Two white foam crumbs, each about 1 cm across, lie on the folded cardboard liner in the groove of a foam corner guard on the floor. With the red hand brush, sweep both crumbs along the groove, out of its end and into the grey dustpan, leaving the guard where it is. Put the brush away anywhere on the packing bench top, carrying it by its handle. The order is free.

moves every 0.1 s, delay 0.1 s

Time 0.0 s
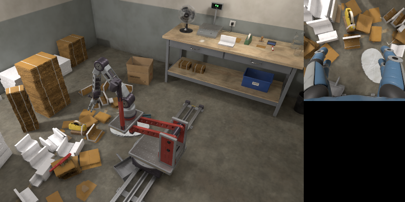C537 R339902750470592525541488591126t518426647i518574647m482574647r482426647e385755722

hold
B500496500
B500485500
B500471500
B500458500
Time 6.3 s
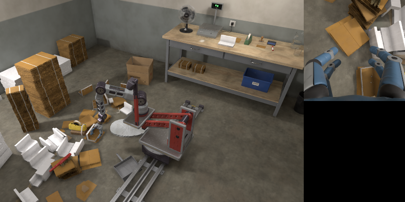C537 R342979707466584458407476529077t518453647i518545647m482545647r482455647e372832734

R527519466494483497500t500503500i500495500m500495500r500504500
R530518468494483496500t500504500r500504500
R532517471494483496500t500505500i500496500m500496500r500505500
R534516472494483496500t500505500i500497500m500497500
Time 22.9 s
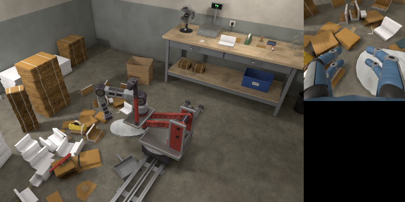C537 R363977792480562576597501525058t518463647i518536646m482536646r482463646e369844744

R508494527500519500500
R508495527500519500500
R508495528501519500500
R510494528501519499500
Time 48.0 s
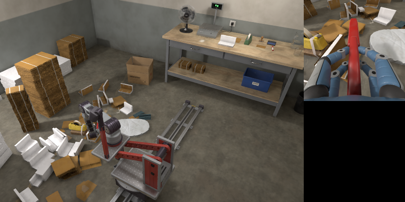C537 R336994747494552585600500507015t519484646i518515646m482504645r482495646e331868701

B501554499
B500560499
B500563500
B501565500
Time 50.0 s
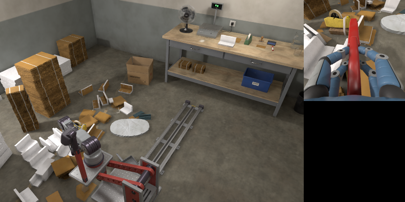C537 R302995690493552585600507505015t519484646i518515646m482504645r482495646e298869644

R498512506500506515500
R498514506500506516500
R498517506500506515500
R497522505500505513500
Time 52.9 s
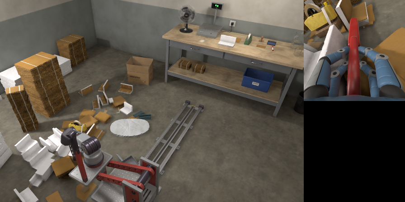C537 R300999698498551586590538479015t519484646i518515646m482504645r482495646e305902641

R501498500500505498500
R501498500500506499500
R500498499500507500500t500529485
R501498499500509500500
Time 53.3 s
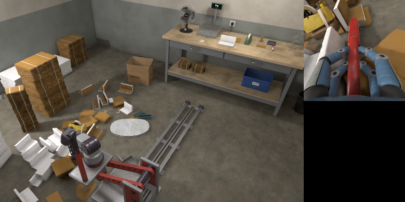C537 R301999698505552585589536473015t519484646i518515646m482504645r482495646e303901640

R500498499500509500500
R500499498500509500500
R502499498500509501500
R504499497501508501500
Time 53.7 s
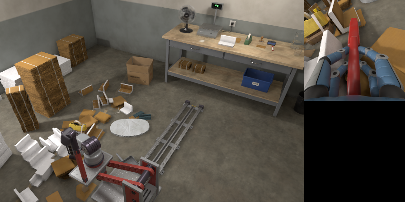C537 R301999698515553583585536461015t519484646i518515646m482504645r482495646e301900638

R504498497501507501500
R504499497500507500500
R503498499500508500500
R502499499500508500500
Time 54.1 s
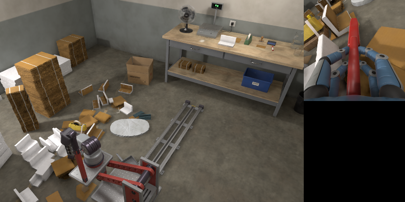C537 R303999697524554581579537452015t519484646i518515646m482504645r482495646e300900636

R501499500500509499500
R500499501499510498500
R501498503499510498500
R503498505498509498500
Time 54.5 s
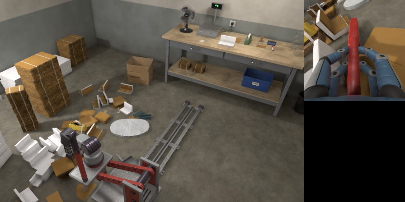C537 R304999697535554576572536441015t519484646i518515646m482504645r482495646e299901635

R508499507497505496500
R511498507495501494500
R506492501495496493500
R497485494497491493500
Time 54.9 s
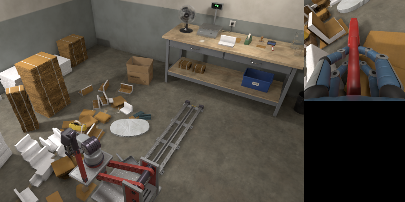C537 R308999699544556570569529433015t519484646i518515646m482504645r482495646e300901637

R494481490498487494500
R495480490499486495500
R497487494500491497500
hold
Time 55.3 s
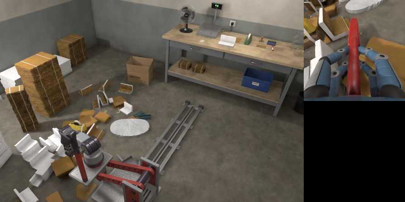C537 R306999696536556575581520446015t519484646i518515646m482504645r482495646e297891637

hold
R500499500501500499500
hold
R500500500
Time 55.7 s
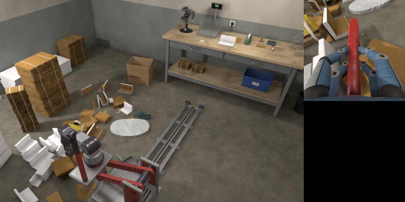C537 R305999695535555576583519448015t519484646i518515646m482504645r482495646e297890637

R502502503499501497500
R504504507497502494500
R506507513496504491500
R507511516495505488500
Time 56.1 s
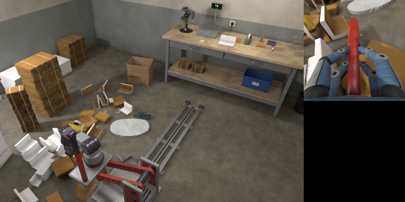C537 R307999697540556573583512446015t519484646i518515646m482504645r482495646e297892638

R507515512495503491500
R506518506498501496500
R504515502500500498500
R505511501
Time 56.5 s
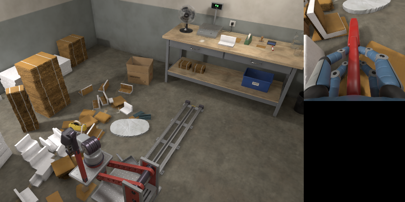C537 R310999702549555568581500442015t519484646i518515646m482504645r482495646e302901639

R516505502501494500500
R530502503501488500500
R538500504501484500500
R540500504500483500500
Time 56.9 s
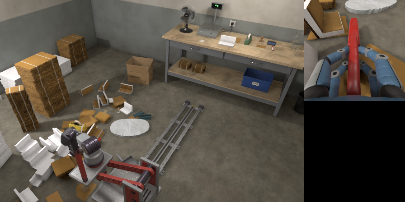C537 R319999703541554573588500452015t519484646i518515646m482504645r482495646e306902642

R536500506500487500500
R531500508501492500500
R523501505501501500500
R516500501500509499500
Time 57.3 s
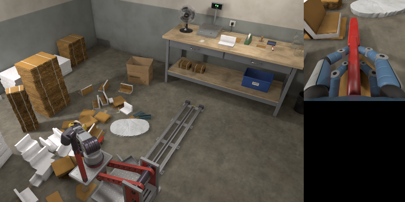C537 R334999706528554579594500466015t519484646i518515646m482504645r482495646e317900653

R508499497500514499500
R504499494501517500500
R500500494501518500500
R499500495500519499500
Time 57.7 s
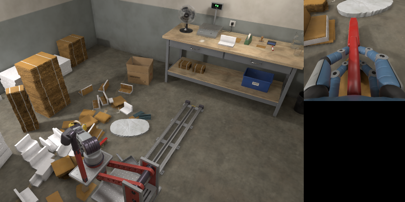C537 R338999704544554571585500447015t519484646i518515646m482504645r482495646e316901652

R497499496500519499500
R497499497500519500500
R497499498500518500500
R498499499500518500500
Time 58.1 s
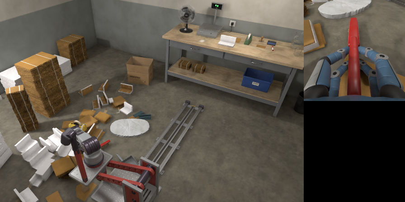C537 R337999702563554556567500425015t519484646i518515646m482504645r482495646e313903648

R499499500501519500500
R499499501501519500500
R501499498500517500500
R503499494499515500500
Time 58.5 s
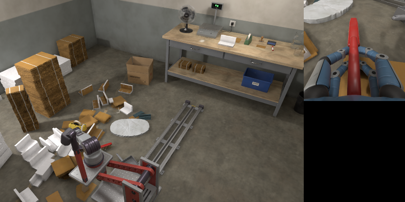C537 R337999702575555537543501410015t519484646i518515646m482504645r482495646e315908647

R506500484500511500500i501458471
R509500474500507499500
R510499468
R509499470t499529485i501458471
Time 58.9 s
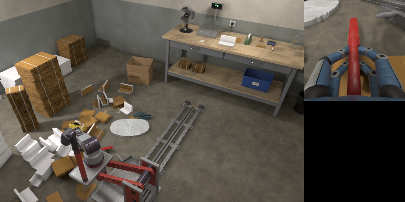C537 R340999693580555525530500405015t519484646i518515646m482504645r482495646e315909647

R504494488i501458471
R498490507t500529485i501458471
R494484519
R494482521
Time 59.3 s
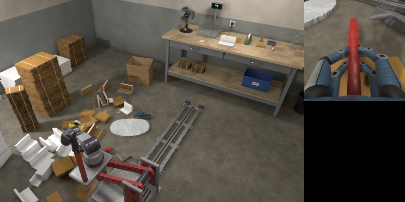C537 R341999690580555525530500405015t518484646i518515646m482504645r482495646e313903648

R496487514
hold
hold
R500500500
R500501499
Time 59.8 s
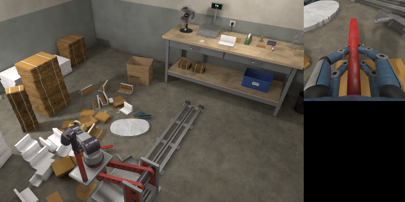C537 R340999695580555525530500405015t518484646i518515646m482504645r482495646e313900650

R501507494
R502513488
R503515488
R503513489
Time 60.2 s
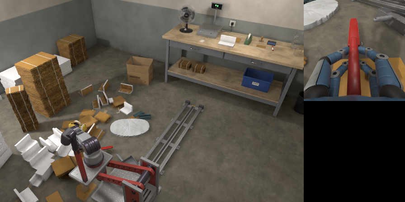C537 R340999692580555525530500405015t518484646i518515646m482504645r482495646e313903648

R505508485
R506502478
R509500469
R512499463500501500500
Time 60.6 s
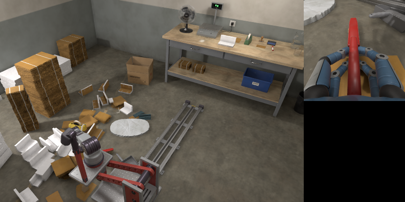C537 R342999685580555525530500405015t518484646i518515646m482504645r482495646e312904646

R513499458500502500500
R513498456500502500500
R515498455
R516498455499501500500
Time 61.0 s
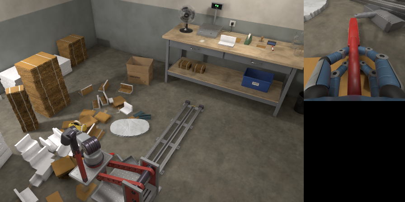C537 R348999667580555524529500404015t518484646i518515646m482504645r482495646e306900643

R514498456
R511497458500501501500
R502497464
R491497470499501500500
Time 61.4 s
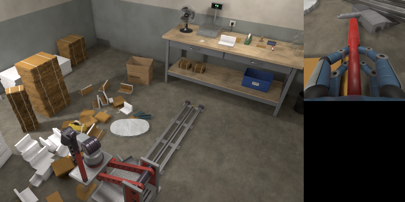C537 R354999648579557524528501404015t518484646i518515646m482504645r482495646e299898637

R485498473499501500500
R484498473
R488499472500500500500
R493499471500498500500
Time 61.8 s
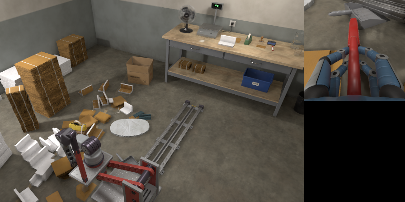C537 R348999635578558523528500404015t518484646i518515646m482504645r482495646e291897627

R502499468500495499500
R509500464500493499500
R513500464499492500500
R511498469499492500500
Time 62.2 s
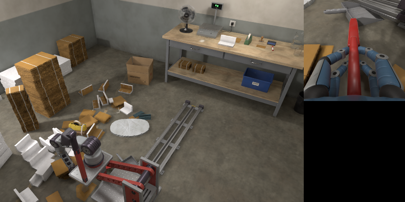C537 R349999621577558528535500406015t518484646i518515646m482504645r482495646e283898611

R504493488500495499500
R496488508
R491482519
R490478522
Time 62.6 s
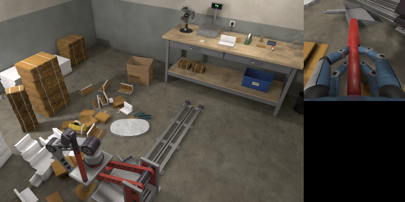C537 R350999616574558534542500409015t518484646i518515646m482504645r482495646e279897602

R493484515
hold
hold
hold
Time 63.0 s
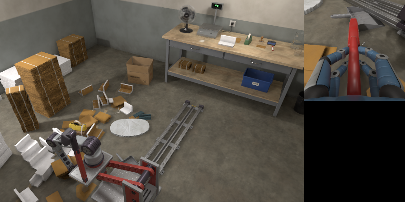C537 R347999622574558534542500409015t518484646i518515646m482504645r482495646e280890609

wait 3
R500500501
hold
R501499501 B500501500
R501499502 B500502500
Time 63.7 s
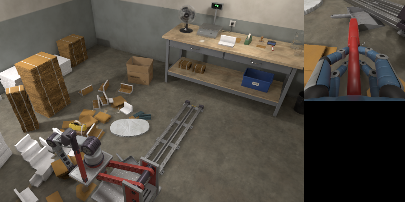C537 R348999622574558534542500409015t518484646i518515646m482504645r482495646e280890609

R501499503 B500503500
R502500503 B500503500
R502500503 B500504500
R502499503 B500504500
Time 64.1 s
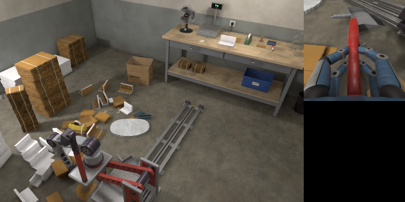C537 R348999622574558534542500409015t518484646i518515646m482504645r482495646e280890610

R502499504 B500504500
R503500504 B500505500
R503500504 B500506500
R503499505 B500506500
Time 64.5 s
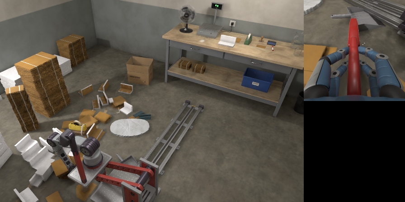C537 R348999622574558534542500409015t518484646i518515646m482504645r482495646e280890610

R503499506 B500506500
R503500506 B500507500
R504500506 B500508500
R504499507 B500508500
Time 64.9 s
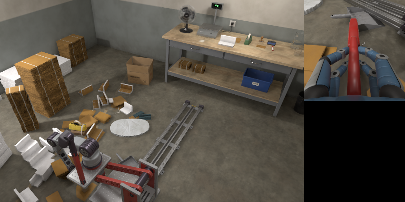C537 R348999622574558534542500409015t518484646i518515646m482504645r482495646e280891611

R504499507 B500508500
R504499508 B500509500
R505500508 B500509500
R505500508 B500509500
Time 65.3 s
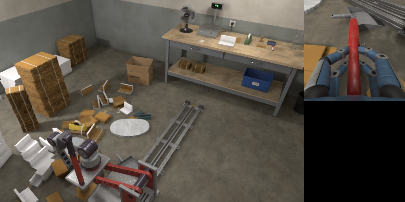C537 R348999622574558534542500409015t518484646i518515646m482504645r482495646e280890612

R505499508 B500510500
R505499509 B500511500
R505500510 B500511500
R506500510 B500511500
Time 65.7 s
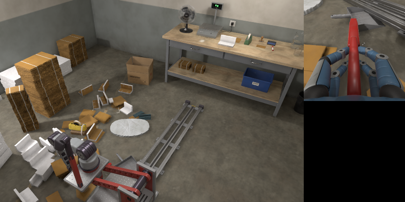C537 R348999622574558534542500409015t518484646i518515646m482504645r482495646e281890613

R506499510 B500512500
R506499510 B500512500
R506499511 B500512500
R506500511 B500513500
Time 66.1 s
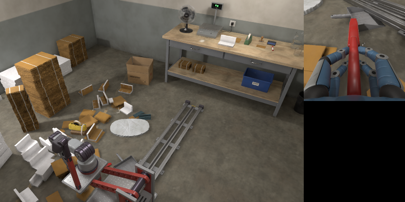C537 R348999622574558534542500409015t518484646i518515646m482504645r482495646e282890614

R506500511 B500514501
R507500511 B500514501
R507499512 B500513500
R507499512 B500514500
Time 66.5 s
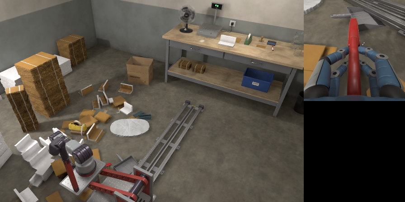C537 R348999622574558534542500409015t518484646i518515646m482504645r482495646e284890615

R507500513500499500500 B501514500
R507500513 B501515500
R507499513 B500515500
R507499513 B500515500
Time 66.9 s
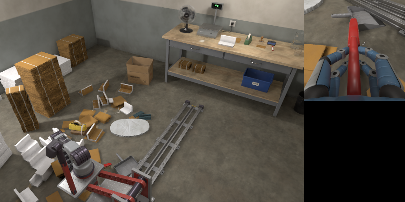C537 R348999622574558534542500409015t518484646i518515646m482504645r482495646e286890616

R508499513 B500515500
R508500514 B500516500
R508500514 B500517500
R508499514 B500516500
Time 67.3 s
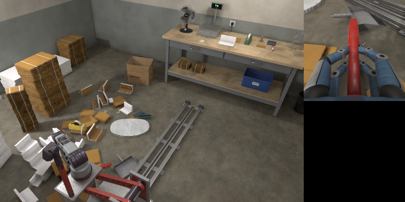C537 R348999622574558534542500409015t518484646i518515646m482504645r482495646e288889616

R508499514 B500516500
R508500514 B500516500
R508500514 B500517500
R508499515 B500517500
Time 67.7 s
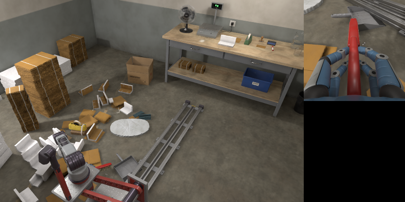C537 R348999622574558534542500409015t518484646i518515646m482504645r482495646e291889615

R508499515 B500517500
R508499515i499458471 B500517500
R509500515i499458471 B501518500
R508500515i499458471 B501518500
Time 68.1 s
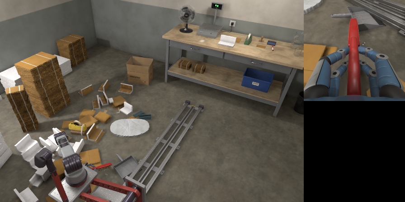C537 R348999623574558534542500409015t518484646i518515646m482504645r482495646e294888613

R509500515i499458471 B500517500
R509499515i499458471 B500517500
R508499515i499458471 B500518500
R508500515i499458471 B500518501
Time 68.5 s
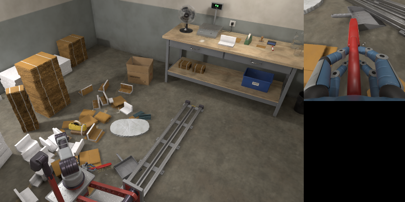C537 R348999623574558534542500409015t518484646i518515646m482504645r482495646e297888610

R509500515i499458471 B500518501
R509499516i498458471 B500518500
R509499516i498458471 B500518500
R509500515i498458471 B500517500
